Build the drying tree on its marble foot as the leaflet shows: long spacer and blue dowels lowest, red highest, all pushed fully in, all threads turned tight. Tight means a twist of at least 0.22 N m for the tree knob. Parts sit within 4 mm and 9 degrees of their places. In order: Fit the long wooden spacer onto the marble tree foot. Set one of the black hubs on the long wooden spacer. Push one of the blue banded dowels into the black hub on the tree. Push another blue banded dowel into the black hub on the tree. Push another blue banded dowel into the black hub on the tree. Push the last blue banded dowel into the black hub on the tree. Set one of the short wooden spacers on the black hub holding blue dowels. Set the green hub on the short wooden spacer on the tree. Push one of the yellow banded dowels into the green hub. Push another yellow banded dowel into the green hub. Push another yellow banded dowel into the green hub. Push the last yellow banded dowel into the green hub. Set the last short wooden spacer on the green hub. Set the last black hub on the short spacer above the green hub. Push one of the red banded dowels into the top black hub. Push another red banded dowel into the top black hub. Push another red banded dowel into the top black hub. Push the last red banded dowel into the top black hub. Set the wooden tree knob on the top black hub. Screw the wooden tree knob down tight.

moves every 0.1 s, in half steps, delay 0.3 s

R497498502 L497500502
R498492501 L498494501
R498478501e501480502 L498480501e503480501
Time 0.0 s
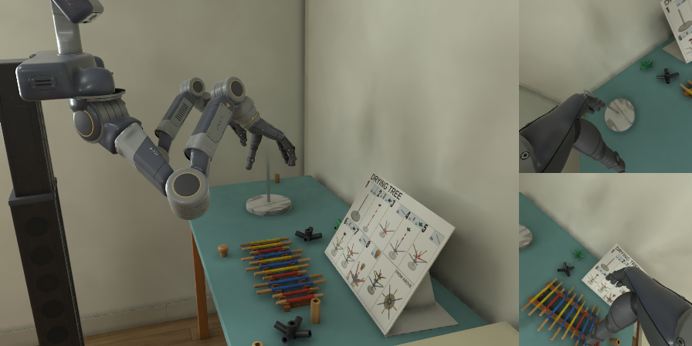C519 R503595555500600500593500536096t515488623i521606624m504606625r487607622l472604602e458590486 L468607650500600500407500464096t515512623i521394624m504394625r487393622l472396602e413606594

R497462499e500464500 L497462499e500462500
R496452500e500454500 L496452500e501454502
R496452500e503456501 L496452500e503456501
R497458502e501460502 L497458502e501458502
R497474502e496470500 L498474501e496470500
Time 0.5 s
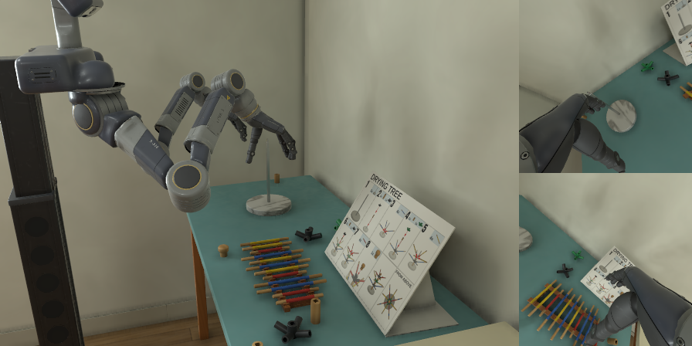C519 R504589555500600500593500536096t515488623i521606624m504606625r487607622l472604602e458586486 L468601650500600500407500464096t515512623i521394624m504394625r487393622l472396602e413601594

hold
R498498501
hold
hold
L497498502
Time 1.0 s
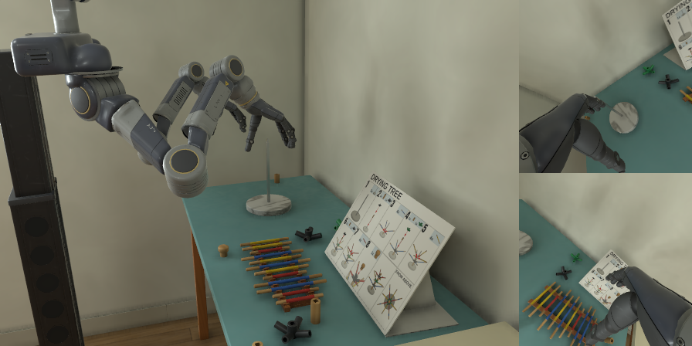C519 R503582555500600500593500536096t515488623i521606624m504606625r487607622l472604602e458577486 L468594650500600500407500464096t515512623i521394624m504394625r487393622l472396602e412593594

hold
L499494503499500498500
L504486507500500496500
L511476510499500491500e509498515
L518466515499498487500e513498525
L521458520500498484500e518496529
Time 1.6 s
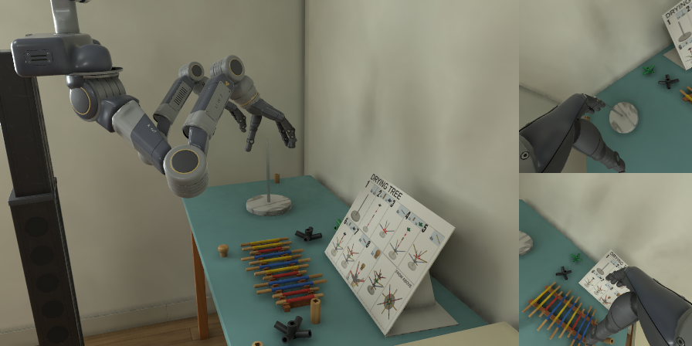C519 R503582555500600500593500536096t515488623i521606624m504606625r487607622l472604602e458577486 L468593650500600500407500464096t515512623i521394624m504394625r487393622l472396602e413593594

L525446522501500478500e522494536
L524436525502500476500e523492545
L525428529502500476500e522490552
L524422532503500475500e523488561
L521416534503502475500e522488566
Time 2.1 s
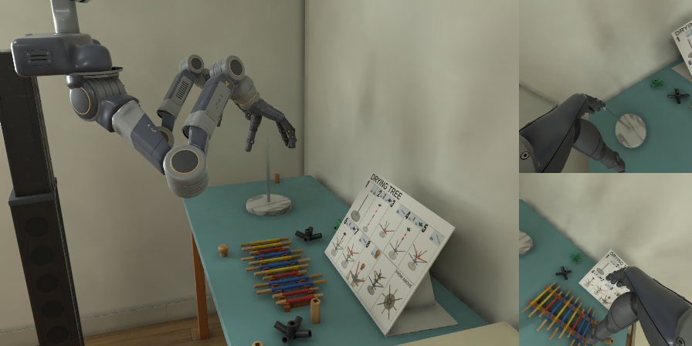C519 R503582555500600500593500536096t515488623i521606624m504606625r487607622l472604602e458577486 L474583654513599500408512463096t515512623i521394624m504394625r487393622l472396602e417591601

L516412535505504474500e518486576
L511412533506504475500e512486582
L505414532507504477500e506486587
L500418531509506480500e498484593
L496426528511506484500e489482598
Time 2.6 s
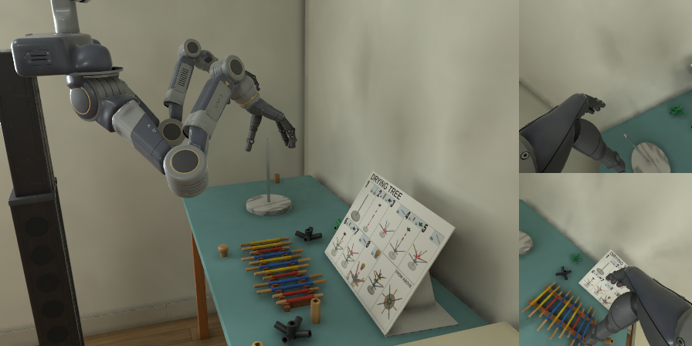C519 R503582555500600500593500536096t515488623i521606624m504606625r487607622l472604602e458577486 L482561662536593503413534465096t515512623i521394624m504394625r487393622l472396602e423588618

L491438527510506489500e480482599
L487450524509506492500e471480599
L484464524508506498500e460480597
L480480524507506503500e453478592
L476492526505504509500e445476590
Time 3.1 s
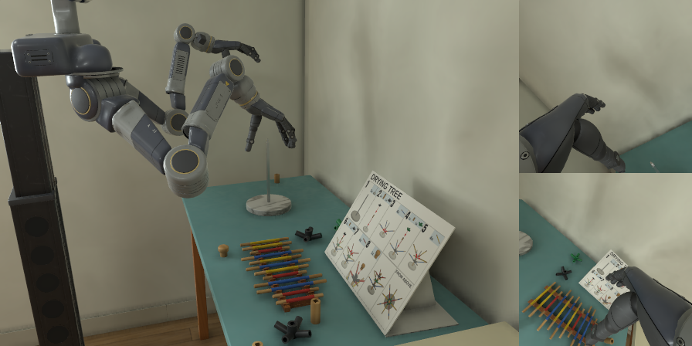C519 R503582555500600500593500536096t515488623i521606624m504606625r487607622l472604602e458577486 L483542670549587509418550473096t515512623i521394624m504394625r487393622l472396602e422583644

L473508528503502512500e435476586
L469520530500500516500e430476578
R497498499 L465530531497498518500e428476567
L463538532494498520500e426474559
L460542534492496521500e425476550
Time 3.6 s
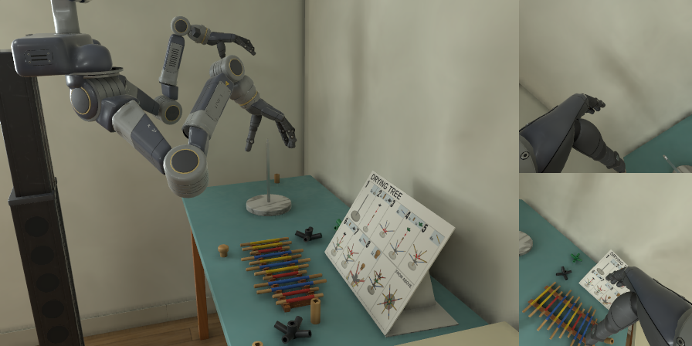C519 R503582555500600500593500536096t515488623i521606624m504606625r487607622l472604602e458577486 L478536678546588513414547480096t515512623i521394624m504394625r487393622l472396602e408576669

L457544533492494521500e429478541
L456544531489492521500e431482533
L455544530489490521500e437480527
L457540526490492518500e442482521
L461536524490492515500e447484516
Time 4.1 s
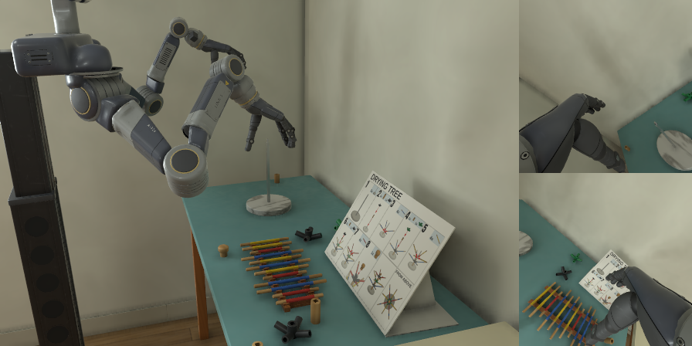C519 R503582555500600500593500536096t515488623i521606624m504606625r487607622l472604602e458577486 L467547687527596509408529475096t515512623i521394624m504394625r487393622l472396602e387570685

L465530519489492513500e458486512
L471522513492494510500e469490507
L479516508494496506500e479492504
L486510504496496505500e488494503
hold
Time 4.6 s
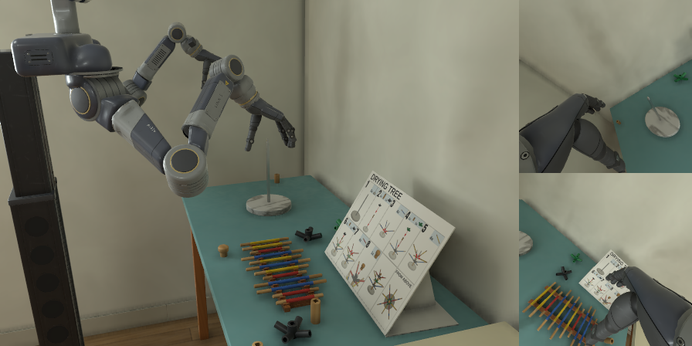C519 R503582555500600500593500536096t515488623i521606624m504606625r487607622l472604602e458577486 L457558693512599502407512466096t515512623i521394624m504394625r487393622l472396602e371566690

hold
hold
L497498499
hold
hold
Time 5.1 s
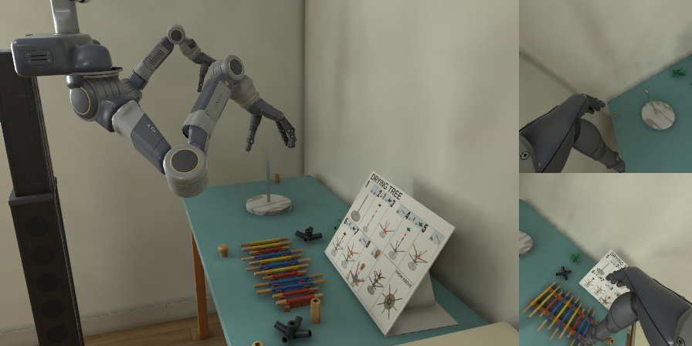C519 R503582555500600500593500536096t515488623i521606624m504606625r487607622l472604602e458577486 L453561695507600498408506462096t515512623i521394624m504394625r487393622l472396602e368565691

L496498498
hold
L496498498
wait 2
B501501499
B507506495
B518513489
B529521482
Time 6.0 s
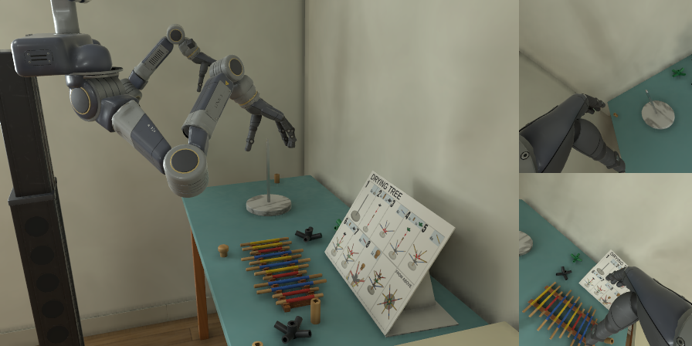C519 R503582555500600500593500536096t515488623i521606624m504606625r487607622l472604602e458577486 L452561695507600498408506462096t515512623i521394624m504394625r487393622l472396602e368565691

B538528477
B545533473
B549536470
B549536469
B547534471
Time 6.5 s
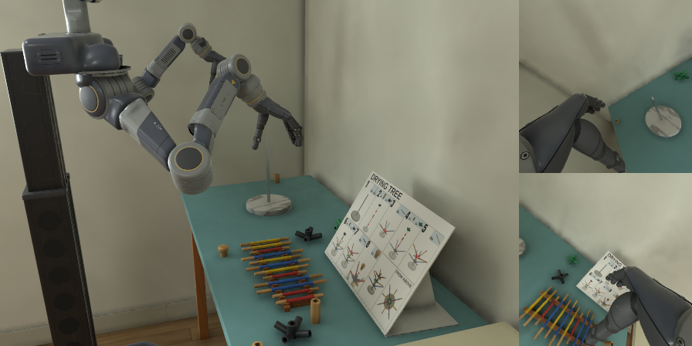C519 R510582559500600500595500532096t515488623i521606624m504606625r487607622l472604602e462577493 L466561701507600498406506467096t515512623i521394624m504394625r487393622l472396602e382565702

B542530474
B534525479
B524519484
B514511491
hold
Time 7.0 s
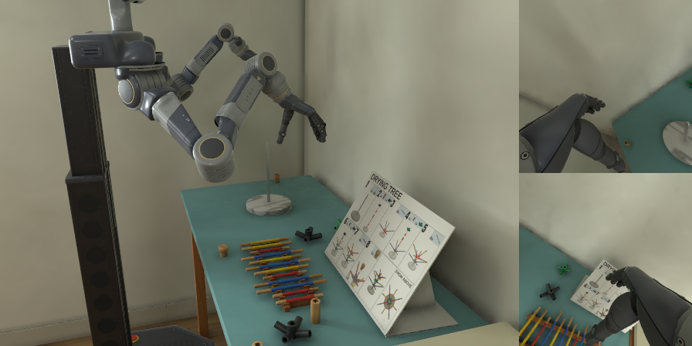C519 R527582571500600500598500521096t515488623i521606624m504606625r487607622l472604602e471577509 L499562717507600496403506477096t515512623i521394624m504394625r487393622l472396602e415565726

hold
hold
hold
hold
hold
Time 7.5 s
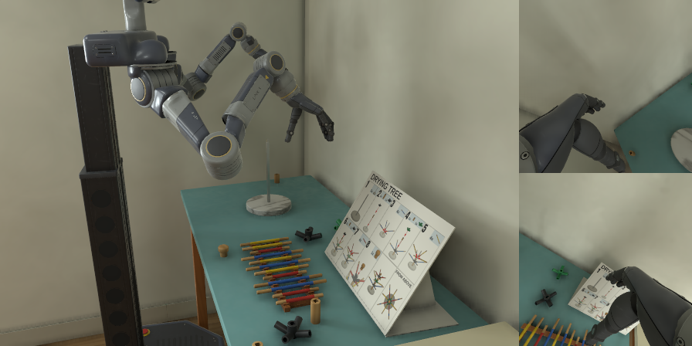C519 R531582573500600500598500518096t515488623i521606624m504606625r487607622l472604602e474577513 L508561720507600496402506480096t515512623i521394624m504394625r487393622l472396602e424565732

hold
hold
hold
hold
hold
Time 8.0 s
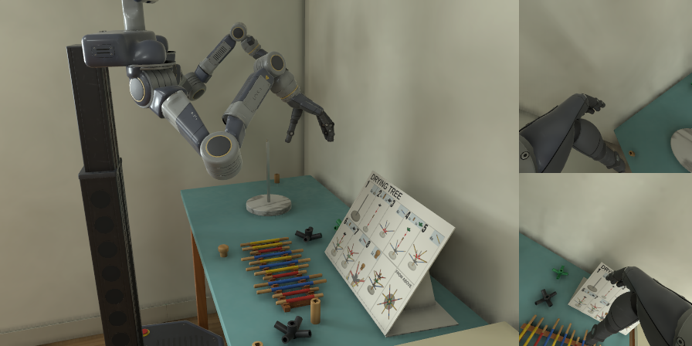C519 R532582574500600500598500518096t515488623i521606624m504606625r487607622l472604602e474577514 L509561720506600496402506481096t515512623i521394624m504394625r487393622l472396602e424565732

Ri501500500r500494501l500499500
Ri502500500m501500500r500467498l502482507
Rm502500500r502439474l505451500
Rm502500500r502446453l507438474
Ri501500500r504471452l505458454
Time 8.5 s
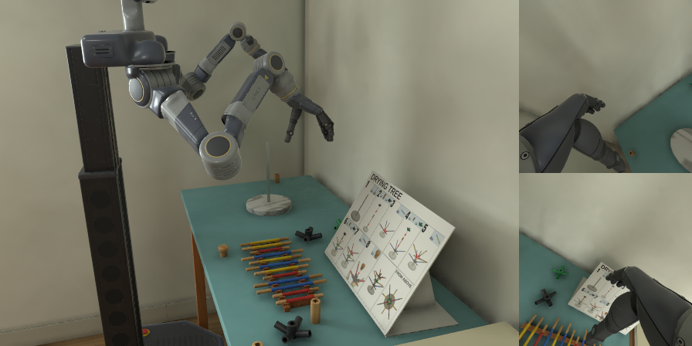C519 R532582573500600500598500518096t515488623i521606624m504606625r487605622l472604602e474577514 L508561720507600496402506480096t515512623i521394624m504394625r487393622l472396602e424565732

Rr502494474l503487462
Rr500499492l501500483
Rr500500495l501500494
R495506489502502499500t500507501i500489501m500492500l500500496
R492518467504506500500t500512501i500485501m500488500
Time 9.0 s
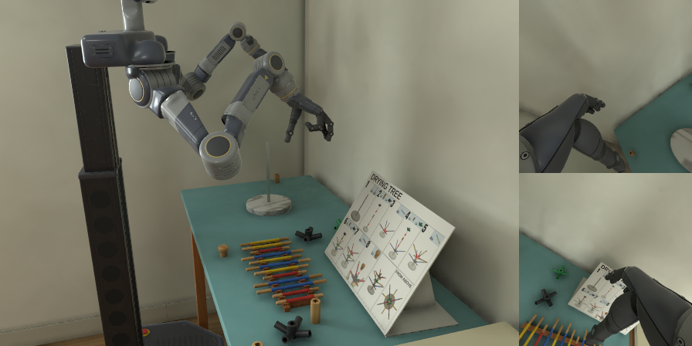C519 R532582573500600500598500518096t515488623i524605624m506606625r490540571l478539566e474577514 L508561720507600496402506480096t515512623i521394624m504394625r487393622l472396602e424565732

R487530445507510500500t500512501i500487500m500488500l500500499
R484540428509514499500t500512500i500489500m500488500
R481546415510518501500t500513500i500488500m500488500
R481546411512518500500t500513500i500488500m500488500e412548490
R484548412512520500500t500512500i500495500m500488500e415544498
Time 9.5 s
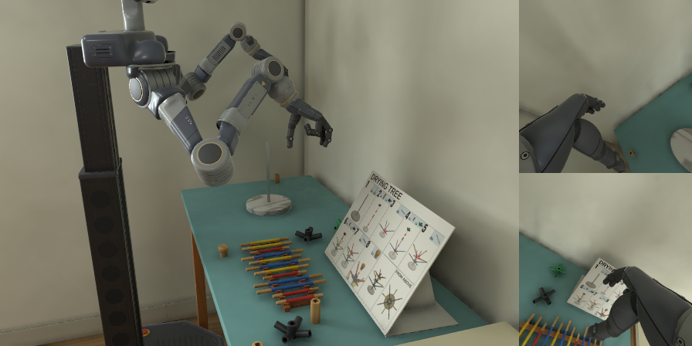C519 R531586567500600503599500514079t515499624i524591625m506595625r490540566l478539560e467582511 L508561720507600496402506480096t515512623i521394624m504394625r487393622l472396602e424565732

R485548411513522502500t500504500i500496500m500495500e422542510
R487548410513522502500t500503500m500496500e429538518
R487548410514522501500e438532521
R487548410514522501500t501512498i499494499m500493498r500501498l500500498e446528523
R488550411514522501500t500502500i500498500m500498500r500501500l501500500e456524524
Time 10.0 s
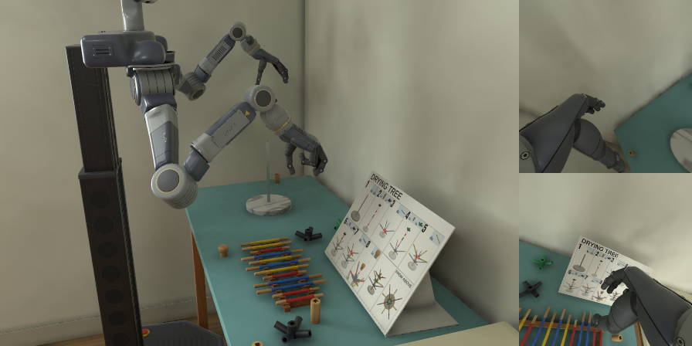C519 R527597546501599513600499498048t515515624i524578625m506578625r490540566l479539560e444596510 L508561720507600496402506480096t515512623i521394624m504394625r487393622l472396602e424565732

R490552410514522501500i500501500m500501500e466518521
R489554413514522501500r500500501l500500501e474514518
R491558416514522501500e481512514
R492562418514522501500t500499500e487510513
R492564421514520501500e501512521
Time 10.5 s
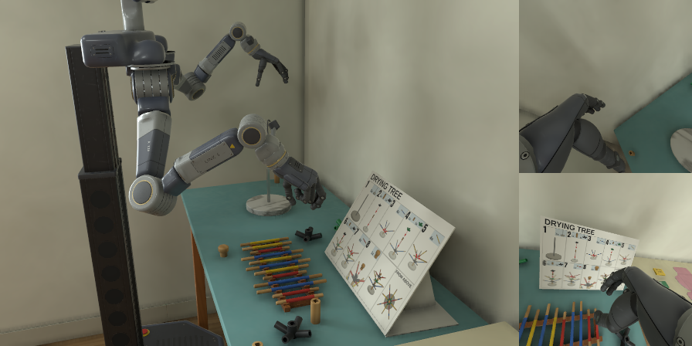C519 R524613520504596528597503475039t515520624i523574625m506574625r490540566l479539559e430603516 L508561720507600496402506480096t515512623i521394624m504394625r487393622l472396602e424565732

R493566423513520502500e507510519
R493570427513520502500e506504506
R494572429512520500500e506498494
R496574435512518500500e508494490
R499574444512516500500
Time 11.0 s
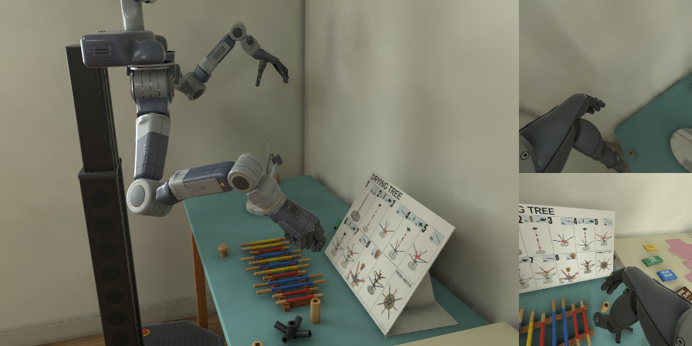C519 R523628500509592539591508459042t515518624i523575625m506576625r490540566l479539560e428606521 L508561720507600496402506480096t515512623i521394624m504394625r487393622l472396602e424565732

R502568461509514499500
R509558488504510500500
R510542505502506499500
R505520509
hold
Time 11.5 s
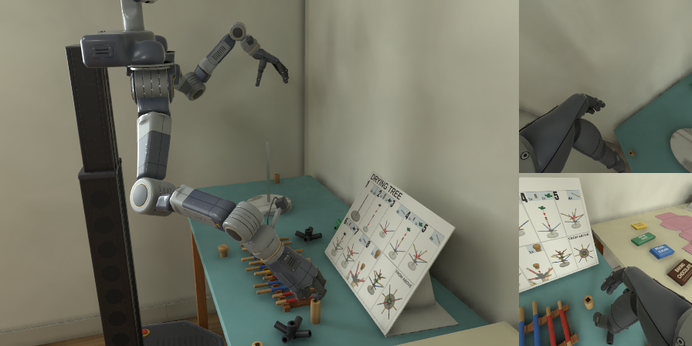C519 R523650482516586548582515445042t515518624i523576625m506576625r490540566l479539560e431604518 L508561719507600496402506480096t515512623i521394624m504394625r487393622l472396602e424565732

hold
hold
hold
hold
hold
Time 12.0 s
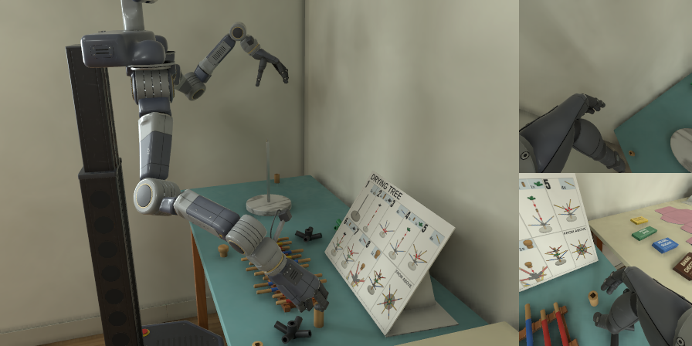C519 R525655483518585549581515443042t515518624i523576625m506576625r490540566l479539560e432605519 L508561720507600496402506480096t515512623i521394624m504394625r487393622l472396602e424565732

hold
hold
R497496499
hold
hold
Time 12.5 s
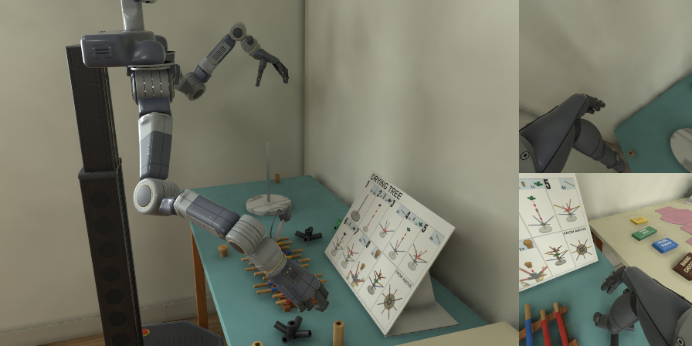C519 R525655483518586549581515443042t515518624i523576625m506576625r490540566l479539560e432605519 L508561720507600496402506480096t515512623i521394624m504394625r487393622l472396602e424565732

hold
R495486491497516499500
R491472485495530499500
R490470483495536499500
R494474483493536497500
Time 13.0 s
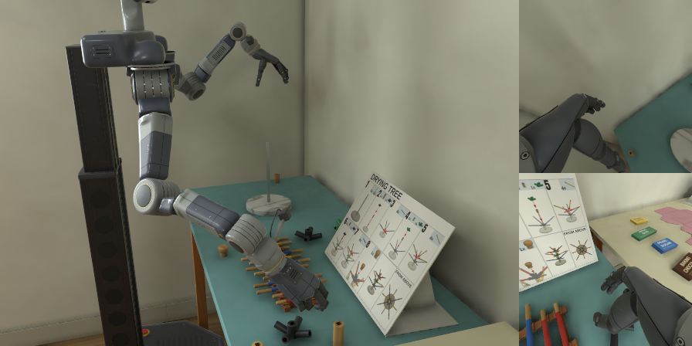C519 R525655483518586548580515442042t515518624i523576625m506576625r490540566l479539560e432605519 L508561720507600496402506480096t515512623i521394624m504394625r487393622l472396602e424565732

R499480479493536497500
R503486477495536496500
R504492476496536498500e501506513
R506498475495536499500e503504510
R507504477493536497500e508504514
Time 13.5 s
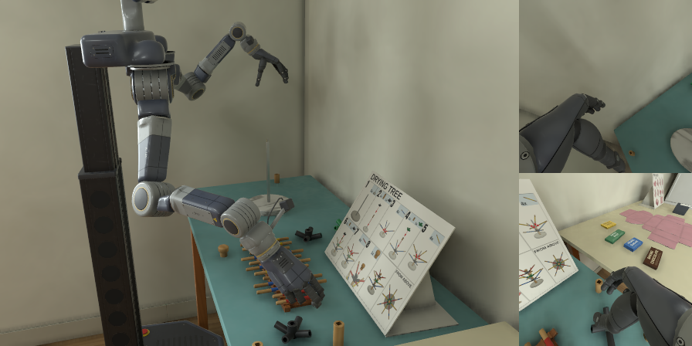C519 R524649478533587536559510420042t515518624i523576625m506576625r490540566l479539560e428609527 L508561720507600496402506480096t515512623i521394624m504394625r487393622l472396602e424565732

R506508480493538497500
R510514482493538497500
R513522487495536496500
R517530494495530496500
R521530499495524496500
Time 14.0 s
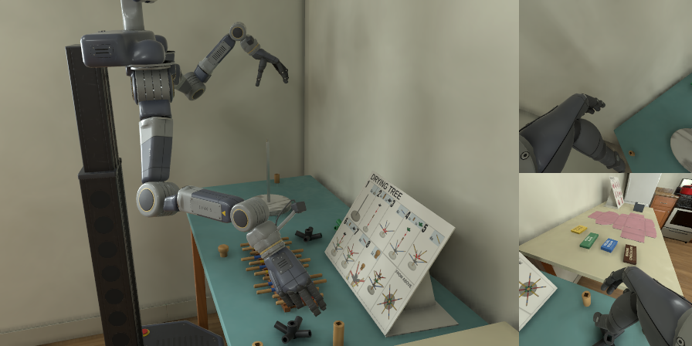C519 R527649470546588515525504403042t515518624i523576625m506576625r490540566l479539560e430611531 L508561720507600496402506480096t515512623i521394624m504394625r487393622l472396602e424565732

R514518501496516498500
hold
hold
hold
hold
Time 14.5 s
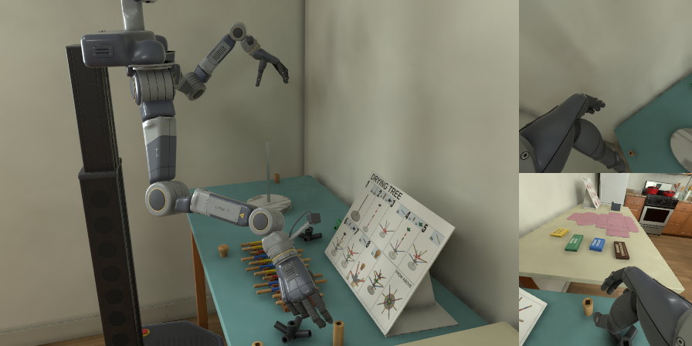C519 R531655469550587502504500400042t515518624i523576625m506576625r490540566l479539560e435611533 L508561720507600496402506480096t515512623i521394624m504394625r487393622l472396602e424565732

hold
R511518503
R525536503
R528540504
R524534502
R522530501
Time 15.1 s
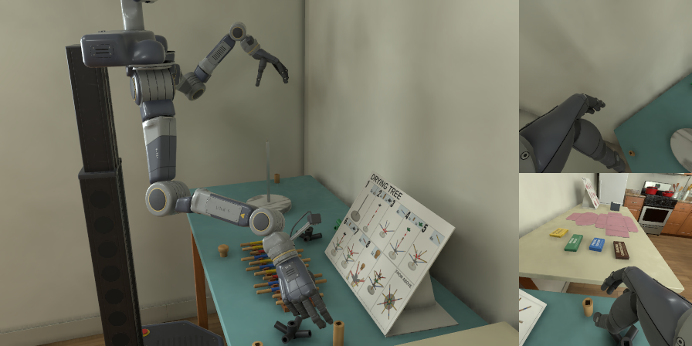C519 R532657469550587502503500400042t515518624i523576625m506576625r490540566l479539560e436611533 L508561720507600496402506480096t515512623i521394624m504394625r487393622l472396602e424565732

R516522500
R507512500
hold
hold
hold
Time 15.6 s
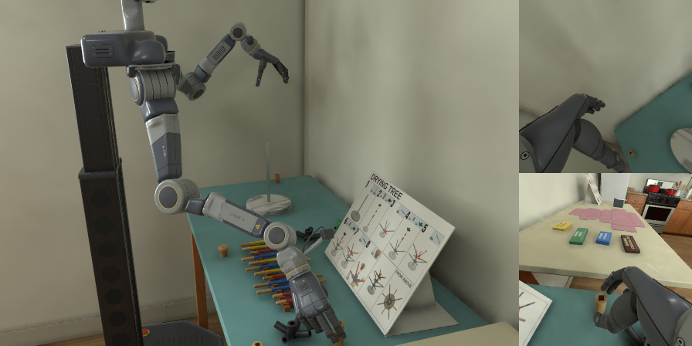C519 R539666469550587502504500400042t515518624i523576625m506576625r490540566l479539560e443608530 L508561720507600496402506480096t515512623i521394624m504394625r487393622l472396602e424565732

Rt500504500i500496500m500496500
Rt500505500
Rt500505500i500495500m500496500
Rt500504500i500496500m500496500
Rt500504500i500496500m500496500
Rt500504500i500495500m500496500
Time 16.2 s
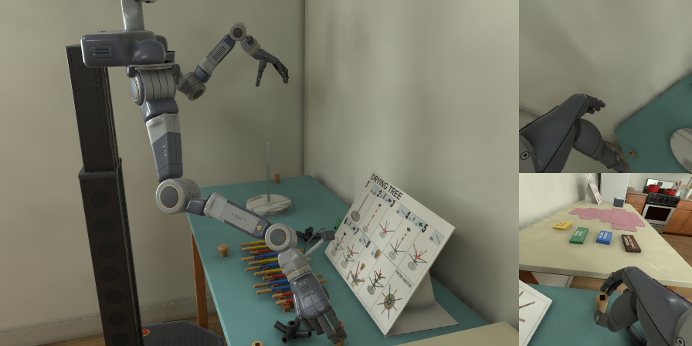C519 R540667469550587502503500400036t515521624i523573625m506573625r490540566l479539560e443608530 L508561720507600496402506480096t515512623i521394624m504394625r487393622l472396602e424565732

Rt500504500i500496500m500496500
Rt500504500i500495500m500496500
Rt500504500i500495500m500496500
Rt500502500i500495500m500496500
Rt500499500i500501500m500496500
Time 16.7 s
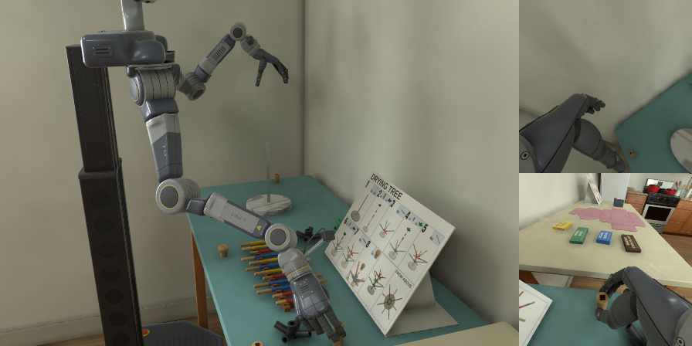C519 R540667469550587502504500400024t515527624i523566625m506567625r490540566l479539560e443608530 L508561720507600496402506480096t515512623i521394624m504394625r487393622l472396602e424565732

Rm500496500
Rt500502499i500499499m501500500
Rt500508498i500495499m500499499r500500499l500500499
Rt500509498r500500497l501500497
R498492501t500506499
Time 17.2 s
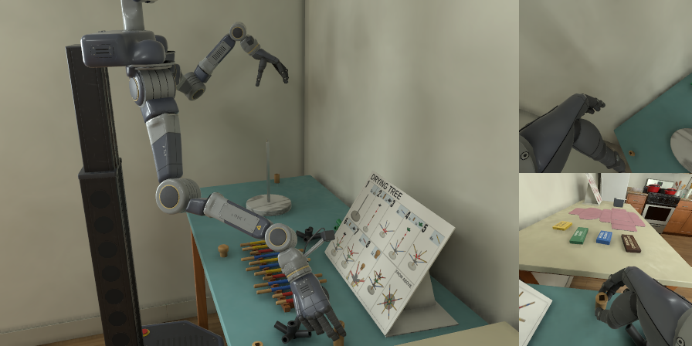C519 R540667469550587502503500400021t515527625i524564626m506561625r490540566l479539560e443608530 L508561720507600496402506480096t515512623i521394624m504394625r487393622l472396602e424565732

R498482501t501506499i499495499m500498499r500500497l501500497
R497470499t502507499i499494499m500497499r500500497
R497460499r500500497l500500498e492498491
R499456498t502508498r500500497l500501498e494498490
R499460498r500500497l500501498
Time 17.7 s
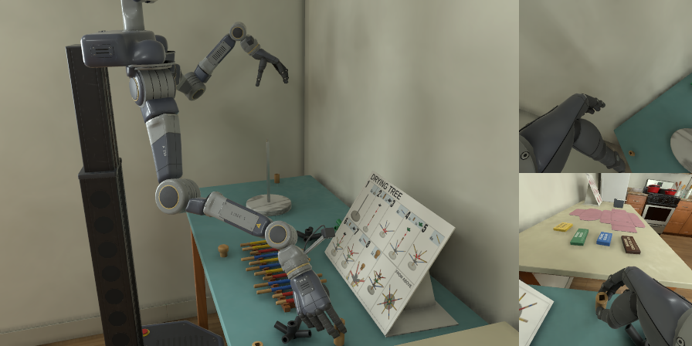C519 R540664469550587502504500400018t514529624i524563626m506562625r490540563l479539556e443608530 L508561720507600496402506480096t515512623i521394624m504394625r487393622l472396602e424565732

R498476501t501509498r500501498l500501498
R498490501i499494498r500501498
Rl500501499
Rt502509498r499501498l500501499
Rl500501499
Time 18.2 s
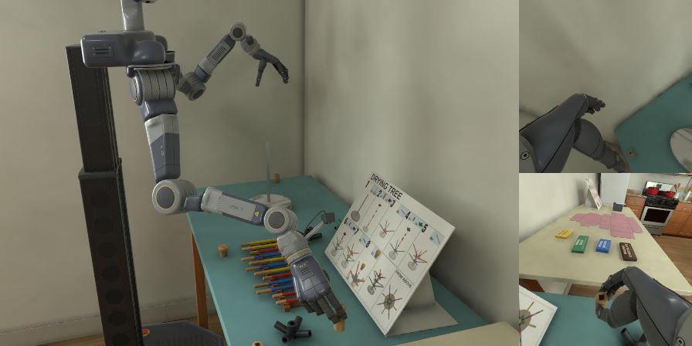C519 R540655469550587501503500400017t515529624i524563626m506561625r490541559l479540553e441608529 L508561720507600496402506480096t515512623i521394624m504394625r487393622l472396602e424565732

Rl500501499
R498496504i498493498r500501499
R495480526500498500500t502510497m500497499
R491462555500494500500r500501499
R488458580500488500500
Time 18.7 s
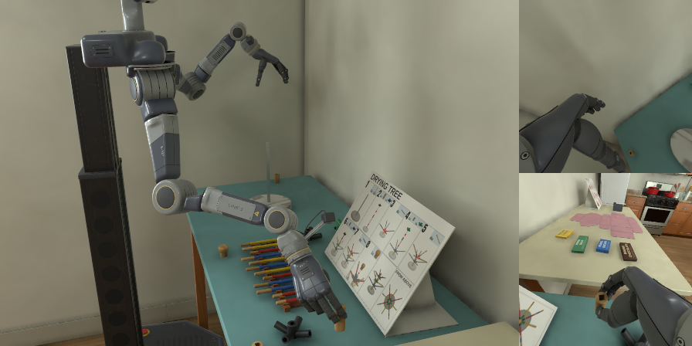C519 R540655469550587502503500400017t515529625i524563626m506561625r490542557l478542551e441608529 L508561720507600496402506480096t515512623i521394624m504394625r487393622l472396602e424565732

R484460594500484500500
R484462596500482500500
R485462595500480500500
R485464595501480502500
R485464595501480502500
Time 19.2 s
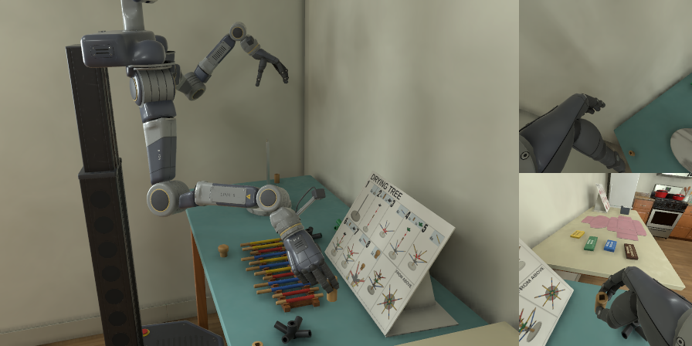C519 R537646488549587506513499401017t515530624i524563626m506561625r490543556l478542551e435613537 L508561720507600496402506480096t515512623i521394624m504394625r487393622l472396602e424565732

R485462595502478499500
R486462597502476499500
R485460595500476500500
R484460594500478500500
R486458593500478500500
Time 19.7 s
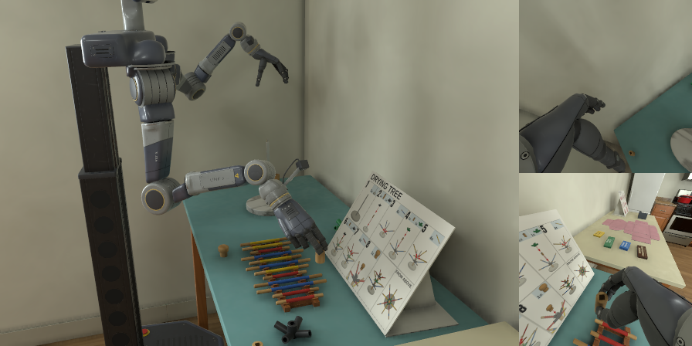C519 R533636515547587515531500405017t515530624i524563626m506561625r490543556l478542551e428616550 L508561720507600496402506480096t515512623i521394624m504394625r487393622l472396602e424565732

R485456591500476500500
R484456589503476501500
R484454589503476501500
R482452590500474500500
R482452590500474500500e515500475
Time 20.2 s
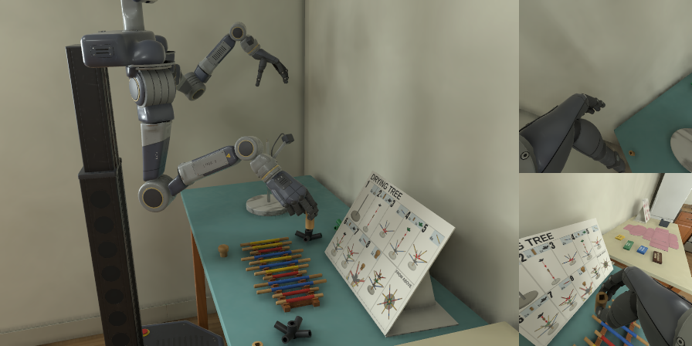C519 R529625538543587524549499413017t515530624i524563626m506561625r490543556l478542551e423616557 L508561720507600496402506480096t515512623i521394624m504394625r487393622l472396602e424565732

R481454589500474500500
R482456586500476500500
R481456591503474501500
R481458591503474501500
R481460591500476500500e577484458
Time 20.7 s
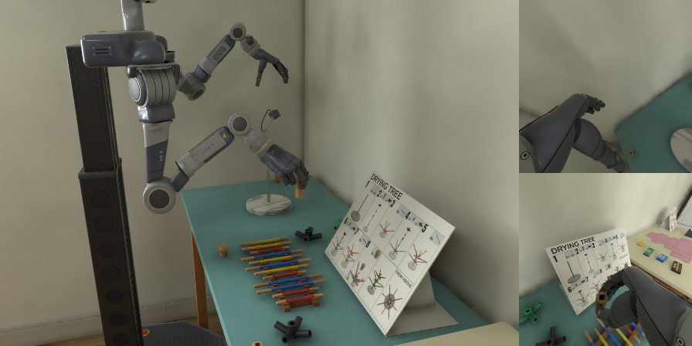C519 R524612566536587534570499428017t515530624i524563626m506561625r490543556l478542551e426616553 L508561720507600496402506480096t515512623i521394624m504394625r487393622l472396602e424565732

R480462594500476500500e585478467
R480466594500474500500e588474484
R478468595501474502500e586472499
R478470595503476501500e584470515
R478470595502476499500e579468527
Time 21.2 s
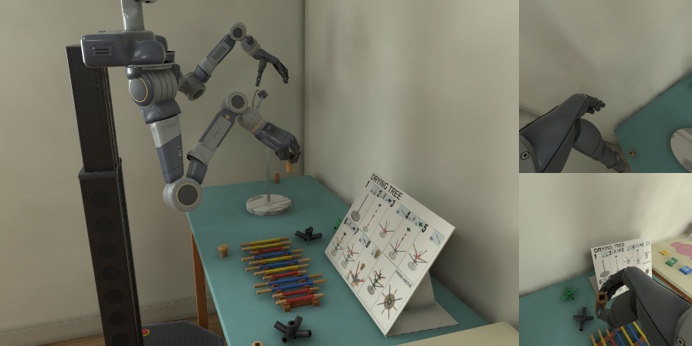C519 R519602590528587540583499444017t515530624i524563626m506561625r490543556l478542551e443613543 L508561720507600496402506480096t515512623i521394624m504394625r487393622l472396602e424565732

R479472597500476500500e574466537
R478472598500476500500e566464547
R477474596502478499500e557464552
R477476596503478501500e550466556
R479476597503478501500e543464558
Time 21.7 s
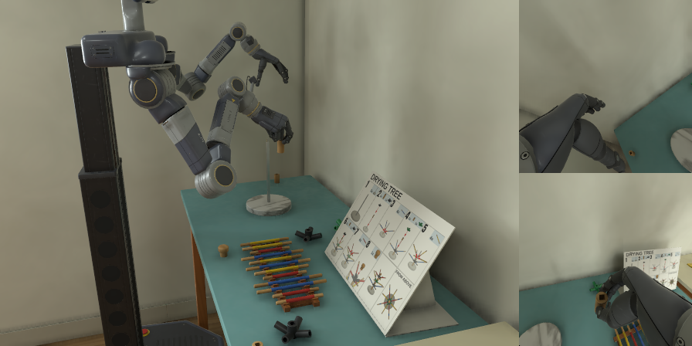C519 R513593620517587546594499467017t515530624i524563626m506561625r490543556l478542551e466604549 L508561720507600496402506480096t515512623i521394624m504394625r487393622l472396602e424565732

R479478597502480499500e535464561
R478480595502482499500t501510498i499492497m500498499e526466562
R478486591500482500500e520468560
R481496580500484500500e510478548
R485510563502488499500e501490532
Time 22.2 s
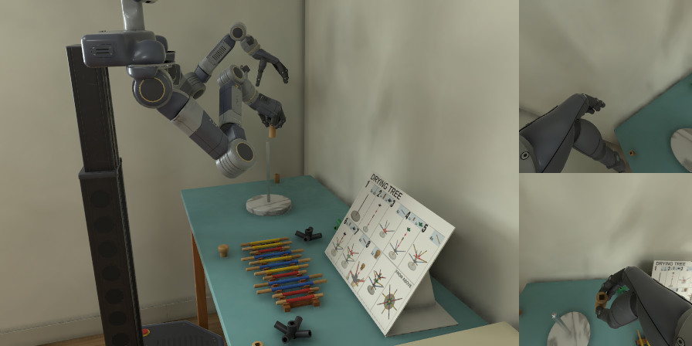C519 R506587647507587549599500486017t515530624i524563626m506561625r490543556l478542551e479594565 L508561720507600496402506480096t515512623i521394624m504394625r487393622l472396602e424565732

R490522534502492499500
R496528509
R499520498
R498506497
hold
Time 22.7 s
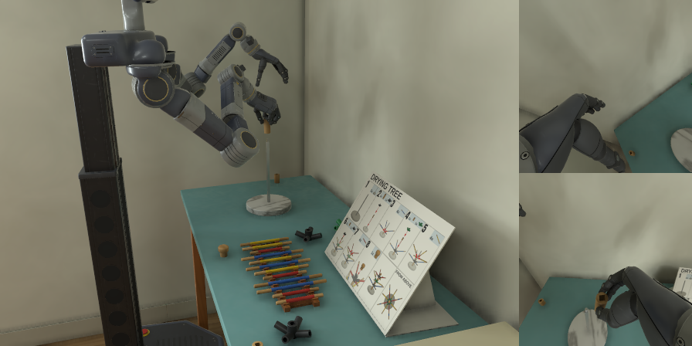C519 R502589665502587549600500497017t515529625i524562625m506561625r490543556l478542551e481589576 L508561720507600496402506480096t515512623i521394624m504394625r487393622l472396602e424565732

hold
hold
hold
hold
hold
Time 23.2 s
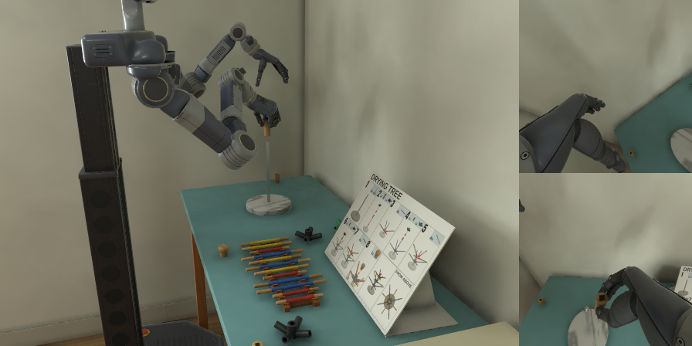C519 R503591665502587549600500497017t515529625i524562625m506561625r490543556l478542551e480591575 L508561720507600496402506480096t515512623i521394624m504394625r487393622l472396602e424565732

hold
R497500495
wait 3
R499504514498498501500
R501508532497496502500
R499510540497496502500
R500510538498498504500
